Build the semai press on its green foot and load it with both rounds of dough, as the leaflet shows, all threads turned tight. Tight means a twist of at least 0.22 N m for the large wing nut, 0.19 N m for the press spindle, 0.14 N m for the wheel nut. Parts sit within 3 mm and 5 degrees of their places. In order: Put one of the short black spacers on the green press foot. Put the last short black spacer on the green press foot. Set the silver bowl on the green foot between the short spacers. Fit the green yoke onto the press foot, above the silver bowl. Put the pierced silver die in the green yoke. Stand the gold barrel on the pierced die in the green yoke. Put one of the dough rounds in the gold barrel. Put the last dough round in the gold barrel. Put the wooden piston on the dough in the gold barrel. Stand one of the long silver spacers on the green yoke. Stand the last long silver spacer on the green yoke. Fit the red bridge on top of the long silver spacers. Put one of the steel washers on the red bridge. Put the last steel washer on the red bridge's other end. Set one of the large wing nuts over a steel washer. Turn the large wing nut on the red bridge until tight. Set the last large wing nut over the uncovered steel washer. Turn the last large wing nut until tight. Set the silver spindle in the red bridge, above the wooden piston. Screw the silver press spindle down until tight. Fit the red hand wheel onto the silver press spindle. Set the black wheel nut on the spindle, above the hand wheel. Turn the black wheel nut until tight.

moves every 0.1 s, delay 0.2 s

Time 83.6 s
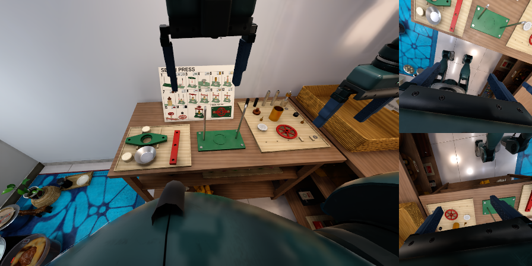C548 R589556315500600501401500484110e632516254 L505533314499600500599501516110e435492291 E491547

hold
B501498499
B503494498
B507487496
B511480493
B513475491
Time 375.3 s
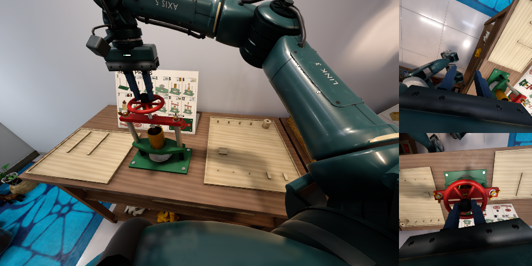C542 R462545342500600500400500507027e534507328 L411544272500600500502500600042e372520216 E476542

R499500500501557500500
R499500500501558500500
R499500500501557501500
R499500501502557501500e501489495
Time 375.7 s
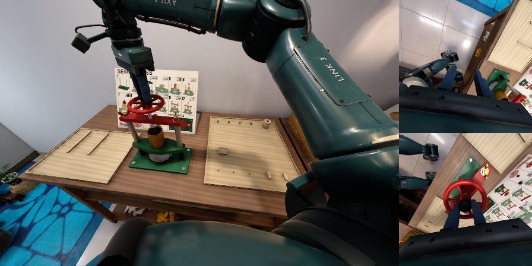C542 R462545342500600499431501572027e534504327 L411544272500600500502500600042e372520216 E476542

R499500501502557500500
R499500501502557500500
R499500501502557500500
R499500501502558500500e500488492
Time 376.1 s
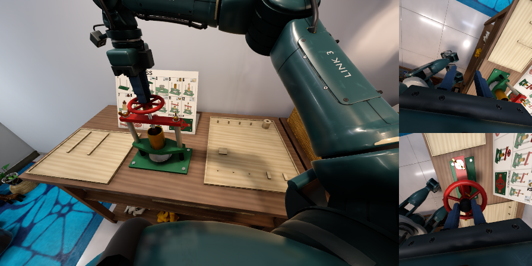C542 R462545342500600499519501598027e534501325 L411544272500600500502500600042e372520216 E476542

R500500502502557500500
R500500502503557500500
R500500502503557499500
R500500502502557499500
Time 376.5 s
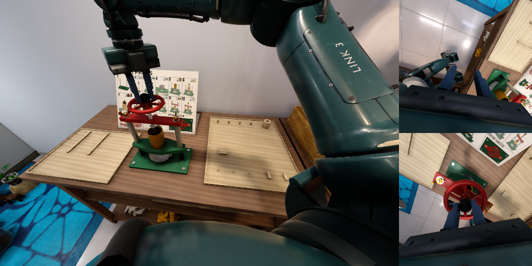C542 R462545341499600498586501550027e535497323 L411544272500600500502500600042e372520216 E476542

R500500502501557499500
R501500502501557499500e495487488
R501500502502558499500
R501500502502558499500
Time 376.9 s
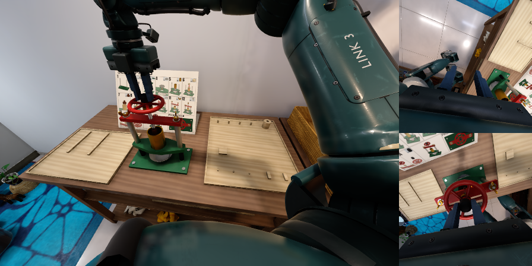C542 R462545341499600499595501469027e534493320 L411544272500600500502500600042e372520216 E476542

R501500502501557499500
R501500502501557500500
R501500502501557500500
R501500502501544499500
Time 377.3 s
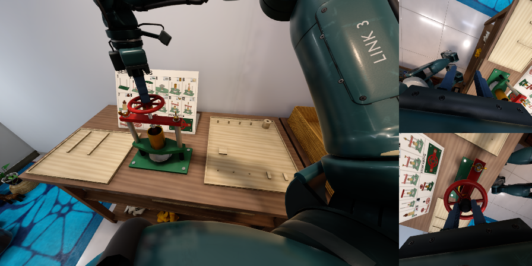C542 R462545341499600499539500408027e532488315 L411544272500600500502500600042e372520216 E476542

R502500502501522499500
hold
hold
R501500501501500499510
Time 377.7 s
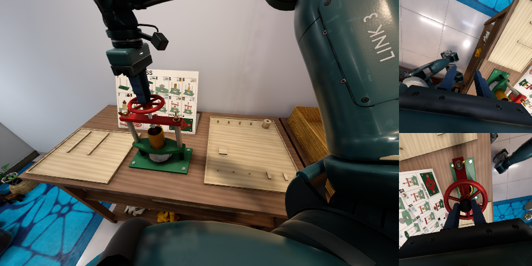C542 R462545342499600499488499401027e531485312 L411544272500600500502500600042e372520216 E476542

hold
hold
R501500500
R500500500500495500500
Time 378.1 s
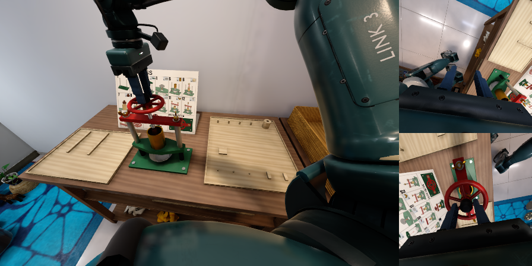C542 R462545342500600500488500401037e530485311 L411544272500600500502500600042e372520216 E476542

R500500500500476500500
R500500500499455500500
R500500500499445500500
R500501500499443500500e504508509
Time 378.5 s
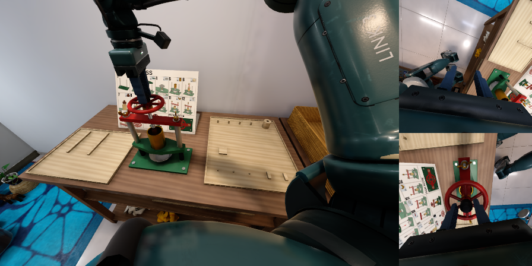C542 R462545342500600500512500401037e531486312 L411544272500600500502500600042e372520216 E476542

R500501500500443500500
R500500500500443500500
R500500500499443499500
R500500500499442499500
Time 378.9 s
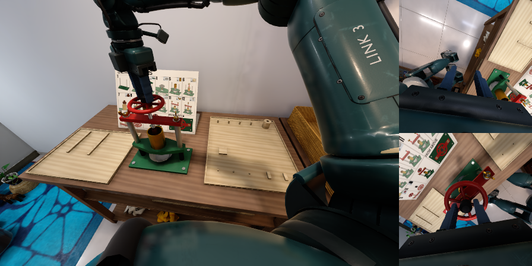C542 R462545342500600500582500443037e533489317 L411544272500600500502500600042e372520216 E476542

R500500500500442500500
R500500500500443500500
R499500500499443500500
R499500500499443499500e500508505
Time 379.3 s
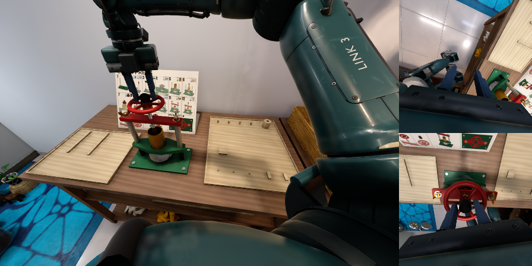C542 R462545342500600500599500515037e534494321 L411544272500600500502500600042e372520216 E476542

R500501500499444500500
R500500499499443500500
R500500500499443500500
R500500500500443500500
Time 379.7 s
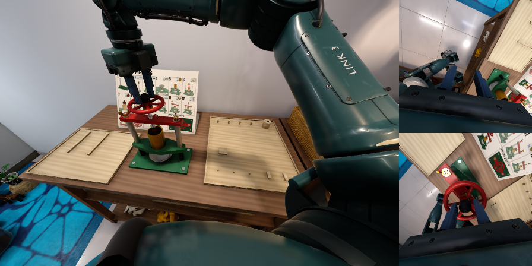C542 R462546342500600500545500589037e535499324 L411544272500600500502500600042e372520216 E476542

R500500500500443500500
R500500500500443499500e499506503
R500500500499443499500
R500500500499443499500
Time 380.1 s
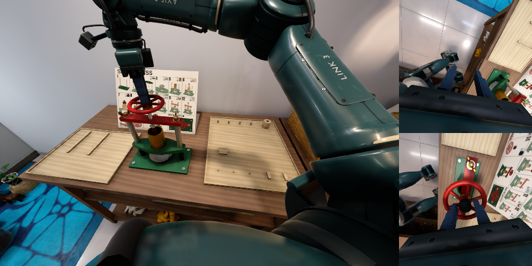C542 R462545342500600500463500593037e535503326 L411544272500600500502500600042e372520216 E476542

R500500500499443500500
R500500500499443500500
R500501500499442500500e499505502
R499500500500446500463
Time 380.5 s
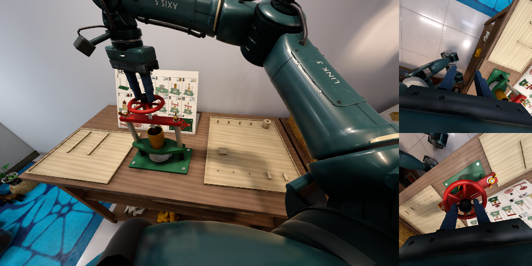C542 R462545342500600500406500533037e534506328 L411544272500600500502500600042e372520216 E476542

R500500500500467500500
R500500500500488499500
hold
R500501500500504500500
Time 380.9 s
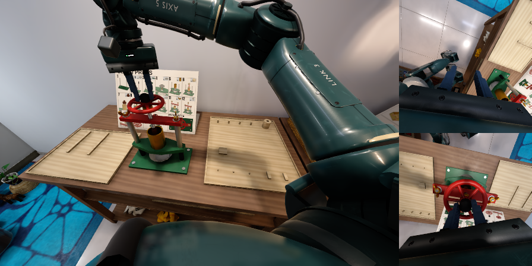C542 R462545342499600500404499472027e534508329 L411544272500600500502500600042e372520216 E476542

R500501500500524500500
R500501500500545500500
R500501500501555500500
R500501500501557500500
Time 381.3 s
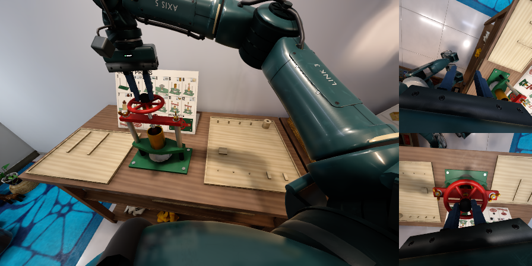C542 R462545342500600500400500496027e534508329 L411544272500600500502500600042e372520216 E476542

R499501500501558500500e501492496
R499501500501557501500
R499501500501557501500
R499501501501557500500e500491495
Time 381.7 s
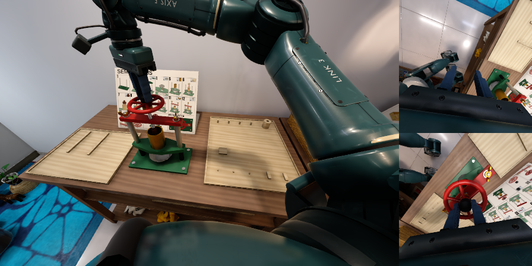C542 R462545342500600499430501572027e534505328 L411544272500600500502500600042e372520216 E476542

R499501501502557500500
R499501501502557500500
R499501501502557500500
R499501501502557500500e501488493
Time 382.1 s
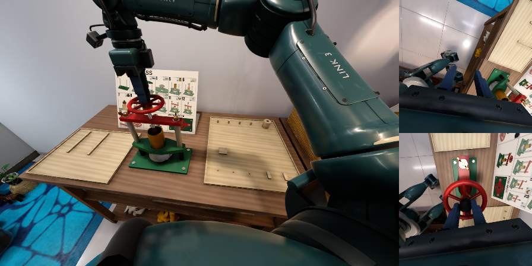C542 R462545342500600499508501600027e534502326 L411544272500600500502500600042e372520216 E476542

R499501501502557500500
R500501502502557500500
R500501502502557499500
R500501502502557499500
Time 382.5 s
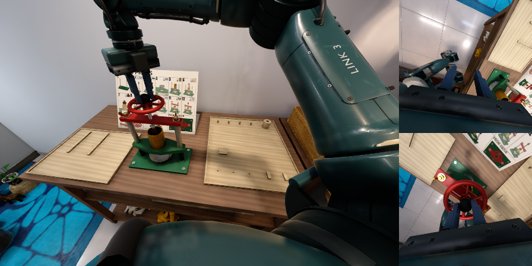C542 R462546341499600498580502560027e535498323 L411544273500600500502500600042e372520216 E476542

R500501502502559499500e496487489
R501500500501559500500
R500500500501559500500
R500500501501559500500
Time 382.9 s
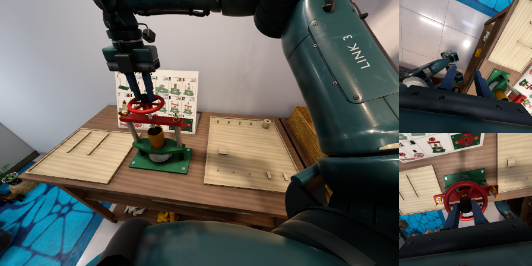C542 R462546342500600500598500481027e534493320 L411544272500600500502500600042e372520216 E476542

R500500501500559500500
R499500500500558500500
R499500500501559500500e493488486
R498500500501556501500
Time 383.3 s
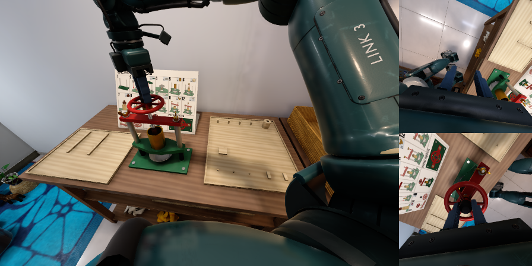C542 R463546342500600500551500414027e533489316 L411544272500600500502500600042e372520216 E476542

R499499501500536501500
R500499502500514500500
R500499502501503500500
hold
